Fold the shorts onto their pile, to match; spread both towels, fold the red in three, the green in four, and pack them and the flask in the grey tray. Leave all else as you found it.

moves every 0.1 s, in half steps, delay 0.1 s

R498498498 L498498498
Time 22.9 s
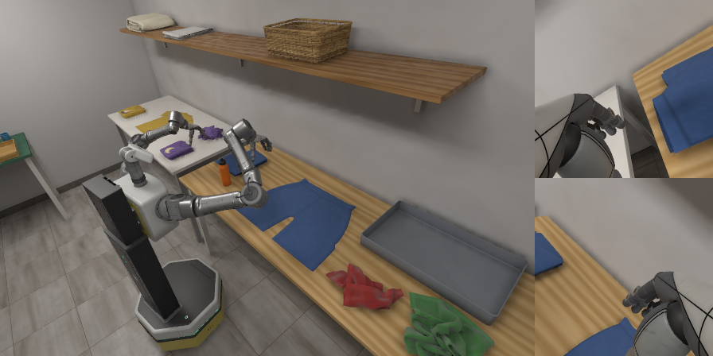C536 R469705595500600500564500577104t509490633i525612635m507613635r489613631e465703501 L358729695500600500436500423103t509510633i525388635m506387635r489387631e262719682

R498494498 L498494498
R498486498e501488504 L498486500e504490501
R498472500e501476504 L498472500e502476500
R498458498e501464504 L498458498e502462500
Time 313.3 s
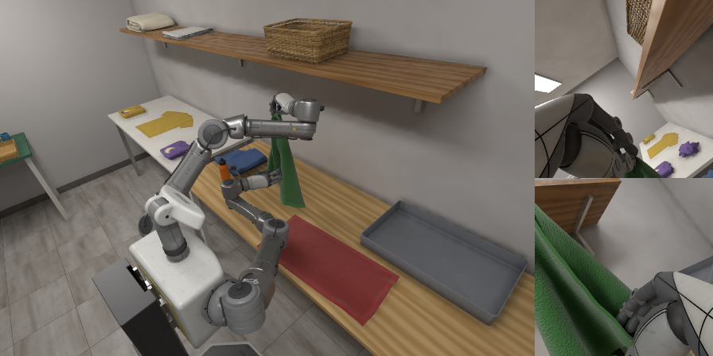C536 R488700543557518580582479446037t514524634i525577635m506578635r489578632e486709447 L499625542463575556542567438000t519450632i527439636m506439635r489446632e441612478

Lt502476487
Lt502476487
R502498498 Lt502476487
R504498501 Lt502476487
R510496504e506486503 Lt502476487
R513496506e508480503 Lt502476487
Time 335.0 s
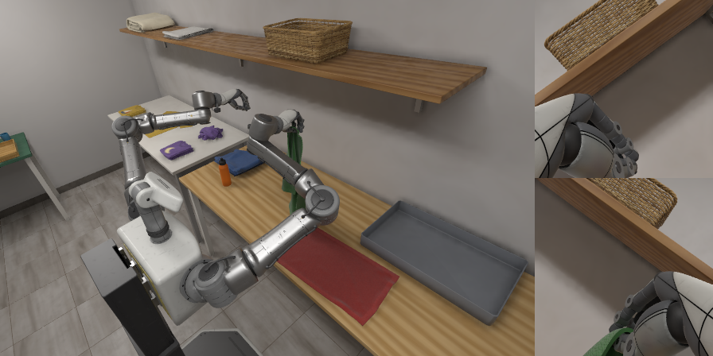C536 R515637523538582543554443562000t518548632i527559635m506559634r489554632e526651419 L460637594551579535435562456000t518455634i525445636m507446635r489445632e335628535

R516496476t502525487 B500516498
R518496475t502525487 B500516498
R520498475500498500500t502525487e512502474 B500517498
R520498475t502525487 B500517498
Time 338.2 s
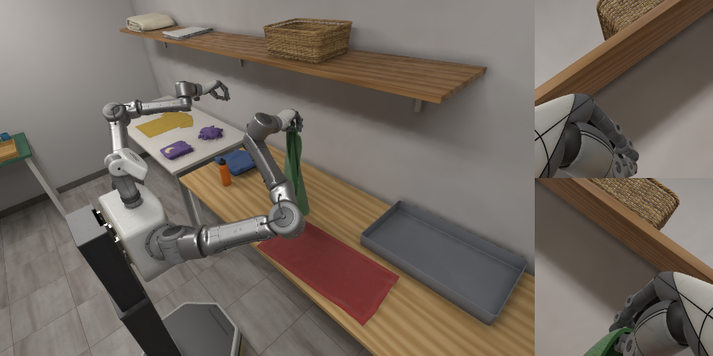C536 R514637525538582543553443562000t518548632i527559635m506559634r489554632e499660414 L431637634553579532433562459000t518455634i525445636m507446635r489445632e303628582

R516498476t502525487 B500517498
R518498479t502525487 B500516498
R516498478t502525487 B500516498
R516498478502498500500t502525487 B501516498
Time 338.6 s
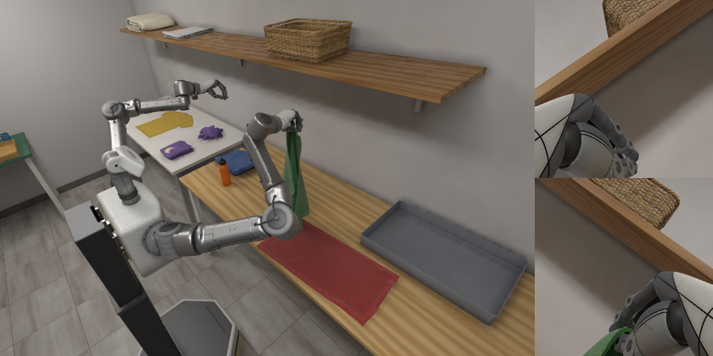C536 R513637525538582543553443562000t518548632i527559635m506559634r489554632e494660414 L428637639553579532432562460000t518455634i525445636m507446635r489445632e299628588

R516498478t502525487 B500516498
R515498480t502525487 B500515498
R515498480t502525487 B500514498
R513496480t502525487e497498483 B500514498
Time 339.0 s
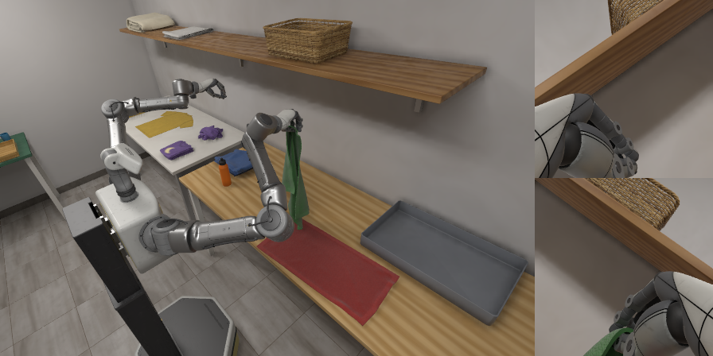C536 R513637525538582544553442562000t518548632i527559635m506559634r489554632e489661414 L425637644553579531432562460000t518455634i525445636m507446635r489445632e296628593

R515498480t502525487 B500514498
R513498482500498500500t502525487 B500514498
R511498484t502525487 B500513498
R513500484t502525487 B500512498
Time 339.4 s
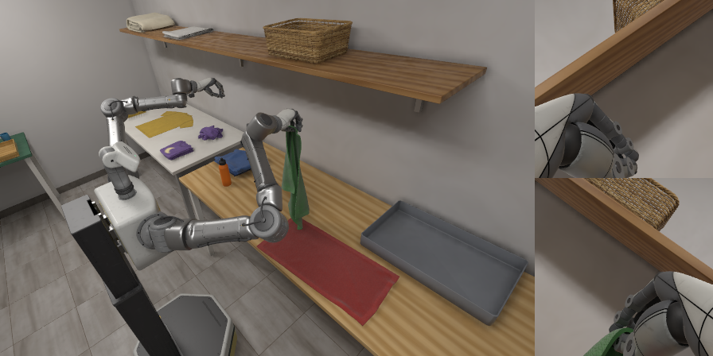C536 R513637525538582544553442562000t518548632i527559635m506559634r489554632e485661413 L422637647553579531432562460000t518455634i525445636m507446635r489445632e293629598

R511498482t502525487 B500512498
R511496482t502525487 B500512499
R511496484t502525487 B500511499
R508498487t502525487 B501510499
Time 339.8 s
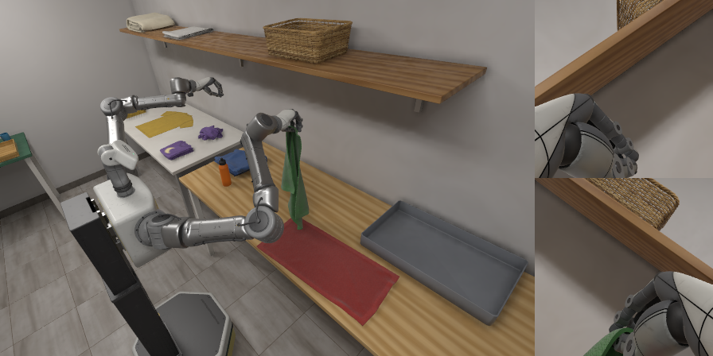C536 R513637525538582544553442562000t518548632i527559635m506559634r489554632e481662414 L420637651553579531432562461000t518455634i525445636m507446635r489445632e291628602

R510498485500498500500t502525487 B501510498
R510500485t502525487 B500510498
R508498487t502525487 B500510499
R506496487t502525487 B500509499
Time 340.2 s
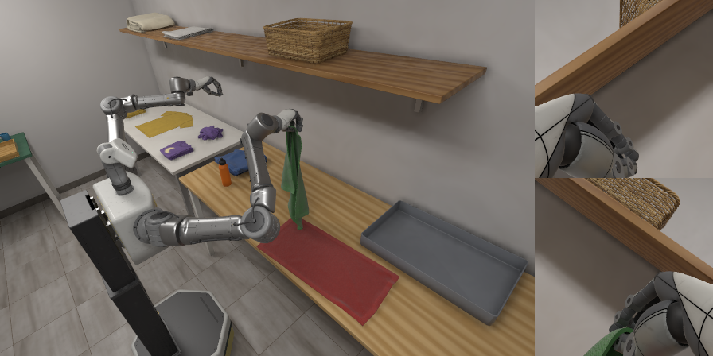C536 R514638525537582544553443562000t518548632i527559635m506559634r489554632e478662414 L419637654553579530431561461000t518455634i525445636m507446635r489445632e289628605

R506496487t502525487 B500508499
R506498489t502525487 B500507499
R506498489t502525487 B500507499
R506498491t502525487 B500507499
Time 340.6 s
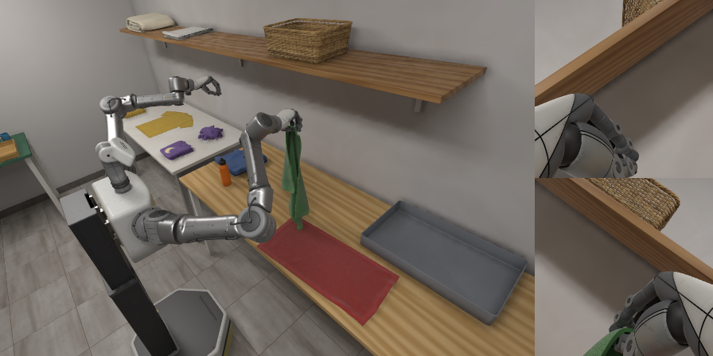C536 R513637525538582544553442562000t518548632i527559635m506559634r489554632e475662415 L417637656554579530431562461000t518455634i525445636m507446635r489445632e287629608

R506498491t502525487 B500506499
R503498492t502525487 B500505500
R503498492t502525487 B500505499
R503498492t502525487 B500504499
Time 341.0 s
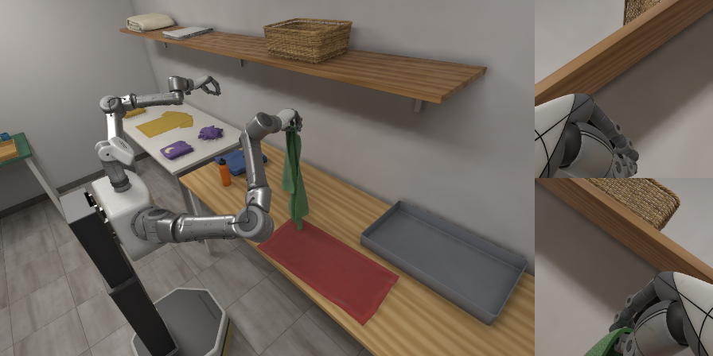C536 R513637526538582544553442562000t518548632i527559635m506559634r489554632e473662415 L415637658554579530431562461000t518455634i525445636m507446635r489445632e286628610

R501496492500498500500t502525487 L498498498 B500504499
R501498492t502525487
Rt502525487 B500503500
R501498496t502525487
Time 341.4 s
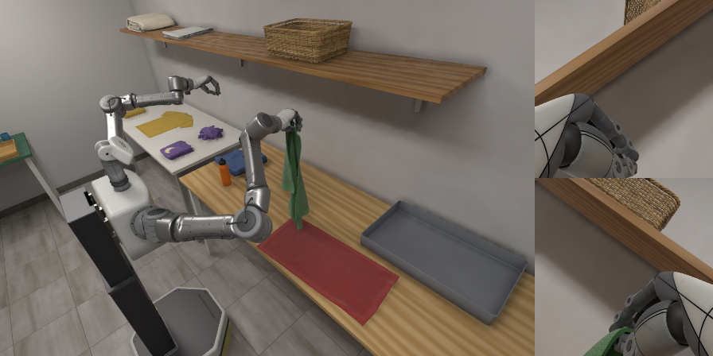C536 R513637525537582544553443562000t518548632i527559635m506559634r489554632e471662415 L415637659554579530431562461000t518455634i525445636m507446635r489445632e285628611

Rt502525487
R498498498t502525487
Rt502525487
Rt502525487
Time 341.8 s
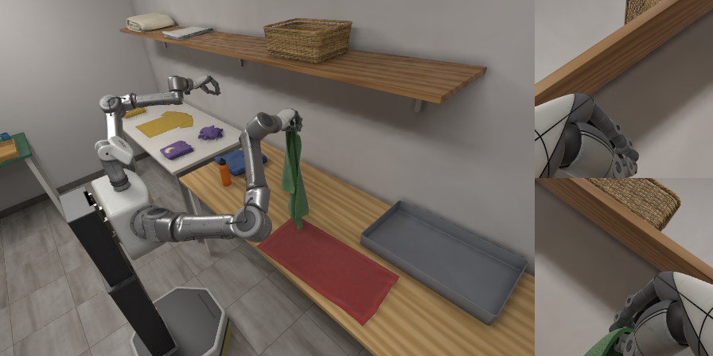C536 R513637526537582544553443562000t518548632i527559635m506559634r489554632e471662415 L415637659554579530431562461000t518455634i525445636m507446635r489445632e285628612

Rt502525487
Rt502525487
Rt502525487
Rt502525487
Rt502525487
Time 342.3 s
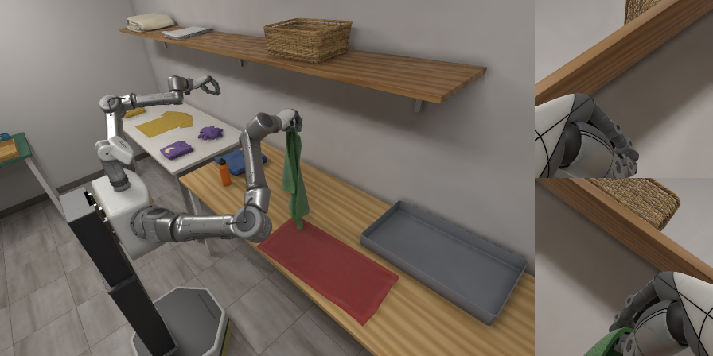C536 R513637526537582544553443562000t518548632i527559635m506559634r489554632e471662415 L415637659554579530431562461000t518455634i525445636m507446635r489445632e285628612

Rt502525487
Rt502525487
Rt502525487
Rt502525487
Rt502525487
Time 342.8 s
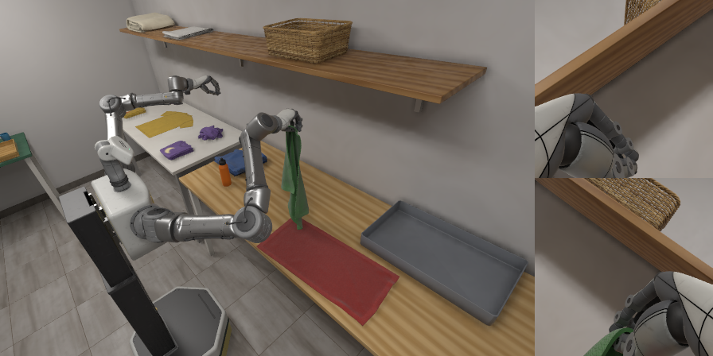C536 R513637525537582544553443562000t518548632i527559635m506559634r489554632e471662415 L415637659554579530431562461000t518455634i525445636m507446635r489445632e285628612

Rt502525487
Rt502525487
Rt502525487
Rt502525487
Rt502525487
R498494498t502525487 L499500494500502500500
R496486497t502525487 L504506486500506502500
R496476499t502525487 L510512477499512506500r500499500
R496468501t502525487 L516518466497520508500t500501500i499499499m500497500r500497500
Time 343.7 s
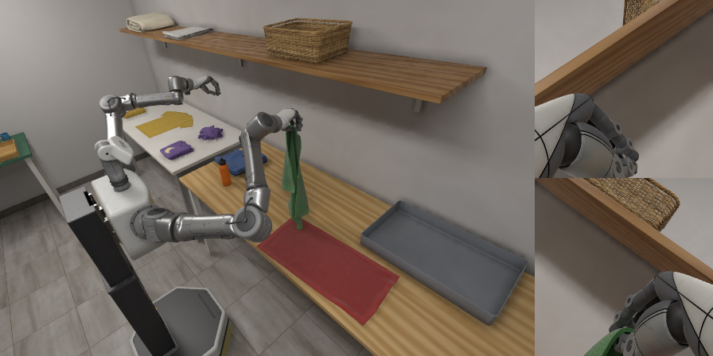C536 R513636525537582544553443562000t518548632i527559635m506559634r489554632e471662416 L415638658554579529430561463000t518455634i525445636m507446635r489445632e285628612

R496462501t502525487 L519522458497524508500t500502500i500495500m500495500r500496500
R494462501t502525487 L519526457496524510500t499506500i501490501m500492500r500492500e520492499
R491466503t502525487 L517528456496524512500t499503501i500497500m500496501r500497500e524496504
R493472503t502525487 L517528456496524512500t499505501i500496500m500495501r500495500e526496504
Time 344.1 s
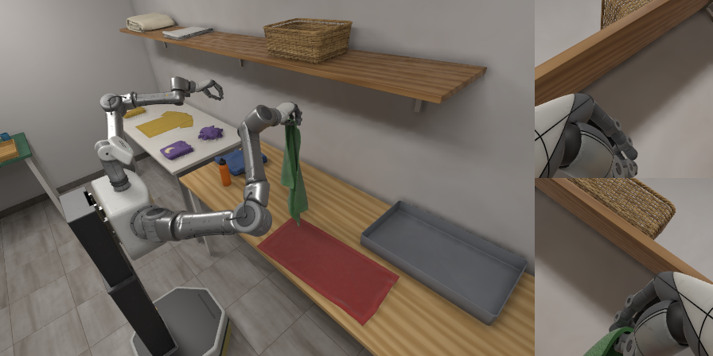C536 R513630526537582544553443562000t518548632i527559635m506559634r489554632e471659419 L419643650553583520422556473001t517458634i525440636m507441635r489440632e287626611

R493476503500504500500t502525487 L518526454493520507500i499499499m500497500r500498500e524494502
R493484503500510498500t502525487 L518528452488512502500t499505500i500495500m500494500r500494500
R491486507502514498500t502525487 L516528452482504497500t500501500i500499500m500499500r500499500
R489488508502518498500t502525487 L514532454479498495500t499503500i500497500m500497500r500497500
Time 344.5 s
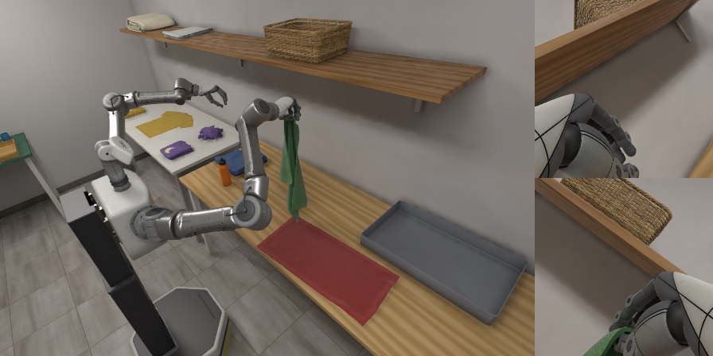C536 R512625527539582543555442561000t518548632i527559635m506559634r489554632e472656422 L423649641550586508416551481010t516463635i525436635m507436635r489435632e291626611

R487488508500522498500t502525487 L512532453477496494500i500499500m500499500r500499500
R484490510500522498500t502525487 L510534451475496492500t499505500i500495500m500495500r500495500
R484492510500522498500t502525487 L510534449475496492500t500501500i500499500m500499500r500499500
R486492510500524498500t502525487 L510536449475496492500t499504500i500496500m500496500r500496500
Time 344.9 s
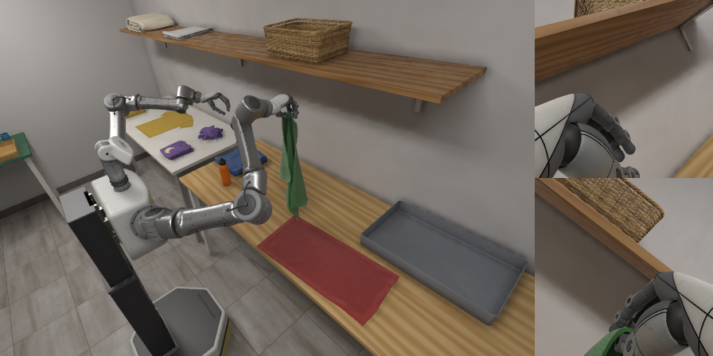C536 R510623529545581537562441552000t518548632i527559635m506559634r489554632e472654427 L427656631554584496419551471016t516466635i525433636m507433635r489432632e291628613

R486492512500524498500t502525488 L511536447473496492500t500501500i500499500m500499500r500499500
R486492512500522498500t502525488 L511536447473496492500t499504500i500496500m500496500r500496500
R486494512500522498500t502525488 L510534449475494492500t500501500i500499500m500499500r500499500
R486494512500522498500t503525487m500491496 L510532449475494492500t499504500i500496500m500496500r500496500
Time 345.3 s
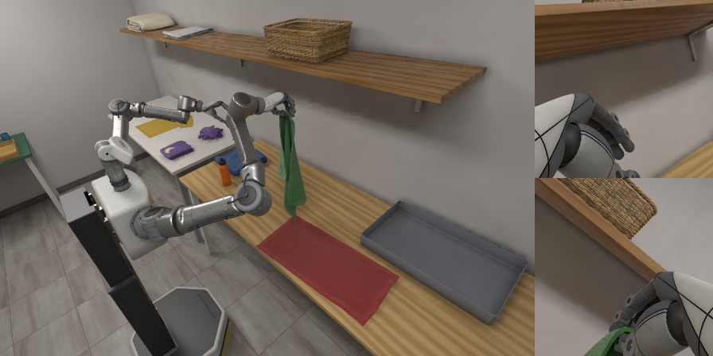C536 R508622531551580530569440541000t518548632i527560635m506559635r489554632e472651435 L430663620559579483423548459022t515469635i525430636m507430635r489429632e291637618

R486494512500522498500t503525487 L509532447475496492500t500501500i500499500m500499500r500499500
R486494512500522498500t503525487 L509532445475496492500t499504500i500496500m500496500r500496500
R486496512500524498500t503525487 L511530447475496492500t500501500i500499500m500499500r500499500
R486496512500524498500t503525487e493482543 L511530447473496492500t499504500i500496500m500496500r500497500
